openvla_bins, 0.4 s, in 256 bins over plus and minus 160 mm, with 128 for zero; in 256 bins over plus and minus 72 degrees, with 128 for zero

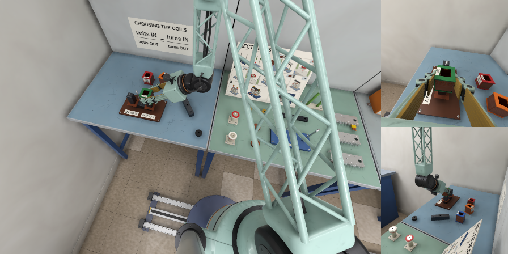R -227 -165 869, -82 10 56, 22 -86 47, 53. Camera 817, 0 -47 -88

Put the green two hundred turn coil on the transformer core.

128 140 150 128 128 128 61
